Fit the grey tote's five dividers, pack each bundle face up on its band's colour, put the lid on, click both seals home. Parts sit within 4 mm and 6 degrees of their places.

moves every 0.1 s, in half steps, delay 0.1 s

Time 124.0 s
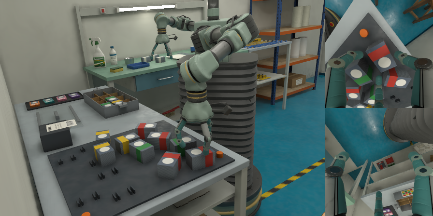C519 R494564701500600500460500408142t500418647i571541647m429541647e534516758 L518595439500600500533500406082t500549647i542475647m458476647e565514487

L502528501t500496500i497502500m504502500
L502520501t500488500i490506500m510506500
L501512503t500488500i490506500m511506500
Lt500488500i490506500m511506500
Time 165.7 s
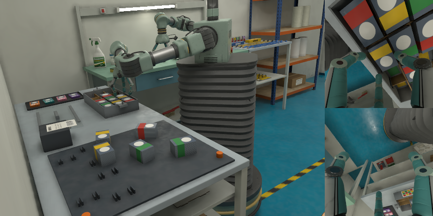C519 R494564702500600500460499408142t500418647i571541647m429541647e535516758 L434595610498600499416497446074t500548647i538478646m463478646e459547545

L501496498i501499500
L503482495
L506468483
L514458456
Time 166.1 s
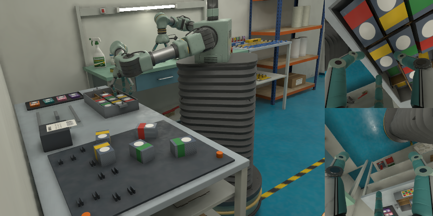C519 R494564702500600500460500408142t500418647i571541647m429541647e535516758 L434595609498600499416497446076t500547647i540477646m461477646e459547545

L524460425502498501500i501500500m499499500
L530470393
L537484372
L541494360501498498500
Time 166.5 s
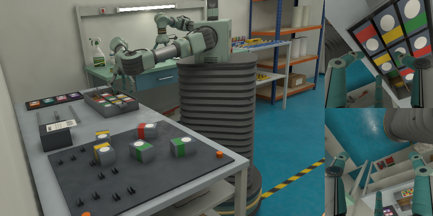C519 R494564702500600499460499408142t500418647i571541647m429541647e535516758 L437589598497600499416497446077t500547647i540477646m460477646e462543536

L541496356499496497500t500501500i501499500
L542496356
L542496356498496499500
L542496356500496500500
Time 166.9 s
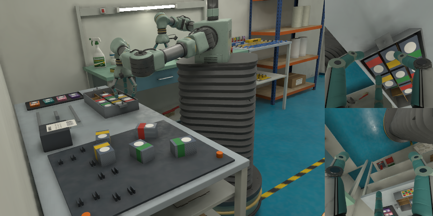C519 R494564701500600500460499408142t500418647i571541647m429541647e535516758 L442589576498600499417498444078t500547647i541477646m460476646e474541517

L542498356500496500500m499500500
L542498356500496500500
L542498356500496500500
L542498356499496497500
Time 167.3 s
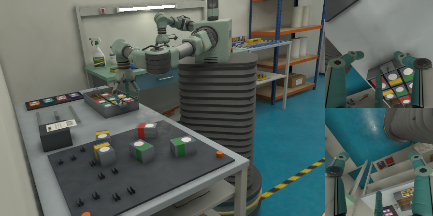C519 R494564701500600500460500408142t500418647i571541647m429541647e535516758 L448589554498600500418498443078t500547647i541476646m459477646e491537501

L542496356499496497500t500501500i501499500m499499500
L542496356498496499500
L542496356500496500500
L542496356500496500500
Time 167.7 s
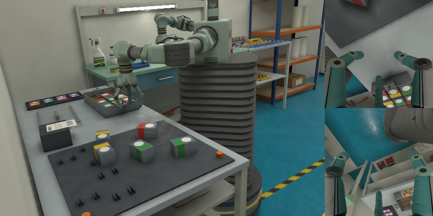C519 R494564701500600500460500408142t500418647i571541647m429541647e534516758 L454589532499600500419499441080t500548647i541476646m459476646e508529491

L542496356500494500500t500501500i501500500m499500500
L542496356
L542496356500496500500
L542496356500496500500
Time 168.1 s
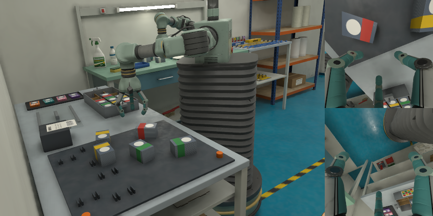C519 R494564701500600500460500408142t500418647i571541647m429541647e534516758 L458589512499600500421499439081t500549647i542476646m458476646e524521486

L542496356
L542496356498496499500e543480498
L542496356498496499500e534490498
L541496358
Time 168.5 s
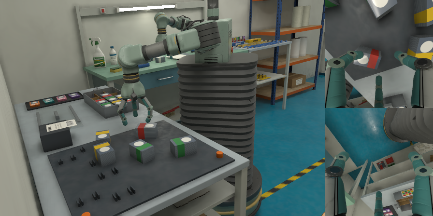C519 R494564701500600500460500408142t500418647i571541647m429541647e534516758 L465589487500600500422500438081t500549647i542476646m458476646e533516485

L541498358
L539502368500498500500
L535506382
L527516413498498499500
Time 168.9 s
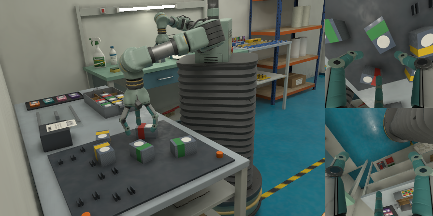C519 R494564701500600500460500408142t500418647i571541647m429541647e534516758 L470590466500600501423500436081t500549647i542476646m458476646e537515485

L520526443
L511522472
hold
hold
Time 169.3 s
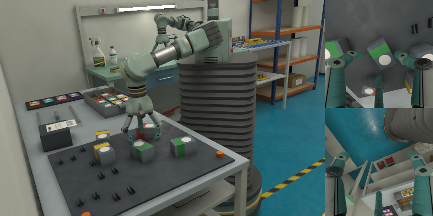C519 R494564701500600500460500408142t500418647i571541647m429541647e535516758 L473593456500600500423500436081t500549647i542476646m458476646e535516485

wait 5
L503498503
hold
hold
hold
L502504501
L502512501501498503500
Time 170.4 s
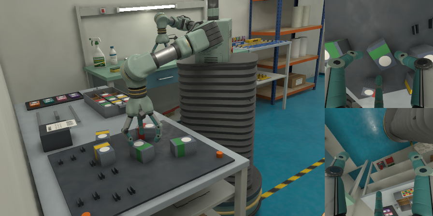C519 R494564701500600500460500408142t500418647i571541647m429541647e535516758 L473594456500600500423500436081t500549647i542476646m458476646e535517485

L502522501
L502528501
L502530501500500500500
L502528501t500496500i496502500m504502500
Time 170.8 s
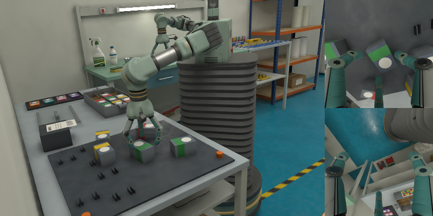C519 R494564701500600500460500408142t500418647i571541647m429541647e535516758 L473597456500600500424500435081t500549647i542476646m458476646e534517485

L502522501t500488500i489506500m511506500
L502512501t500488500
Li490506500m510506500
L504500502t500497499i499502500m500502500
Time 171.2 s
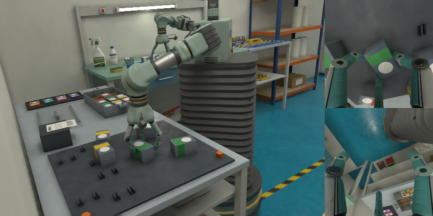C519 R494564701500600500460500408142t500418647i571541647m429541647e535516758 L473601456500600500424500436066t500542647i535479647m465479646e533519485

L504500502t500493498i497505499m503505499
Lt500489497i494507497m506507497
hold
Lt500490498i495507498m505507498
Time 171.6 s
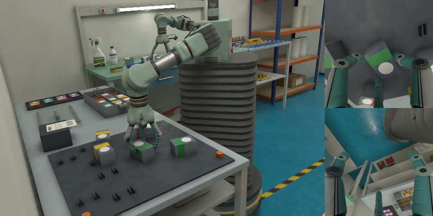C519 R494564701500600500460500408142t500418647i571541647m429541647e534516758 L473601456500600500424500436062t500542646i532480646m468480646e533519485

Li496507499
Li497508499m503508499
L502494501
L502478501
L501458503e508492502
L496430518e517486501
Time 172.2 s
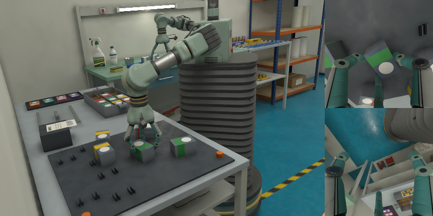C519 R494564701500600500460500408142t500418647i571541647m429541647e534516758 L473600456500600500424500436062t500543646i531481646m469481646e533519485

L490412540
L482408573500502500500i498508499m502508499
L471416601
L464436625500504500500
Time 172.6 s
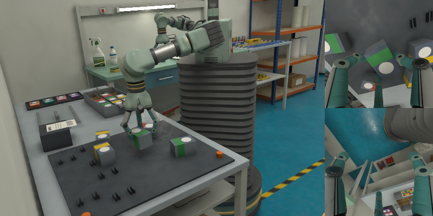C519 R494564701500600500460500408142t500418647i571541647m429541647e535516758 L471588462500600500423500436062t500543647i531481646m468481646e536516485

L458454637
L458470644i499508499m501508499
L456482647500504500500
L456490647e446528502
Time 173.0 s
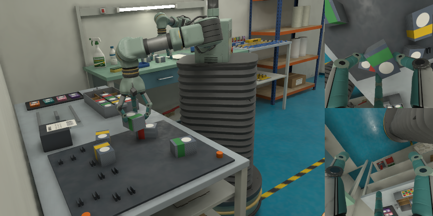C519 R494564701500600500460500408142t500418647i571541647m429541647e535516758 L465582483500600500422500437062t500543647i532481646m468481646e535513485

L456494647e439536503
L458496648502504501500e427546506
L457496650
L457496650502504501500
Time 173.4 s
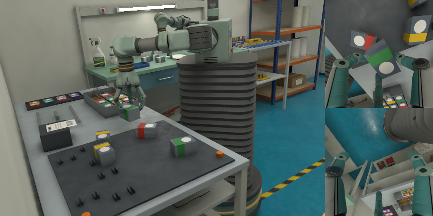C519 R494564701500600500460500408142t500418647i571541647m429541647e534516758 L458582505500600500421500438062t500544647i532481646m468481646e527517486

L455496649499504502500
L456496647499504502500
L456496647500504500500
L456494647502504501500
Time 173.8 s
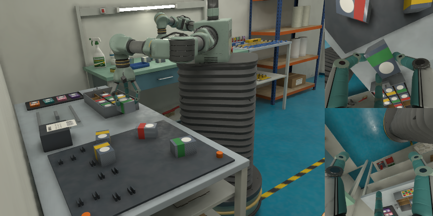C519 R494564701500600500460500408142t500418647i571541647m429541647e534516758 L451582528500600499420499440062t500544647i532481646m468481646e513526489

L455494649502504501500
L457494650
L457496650500504500500
L458496648500504500500
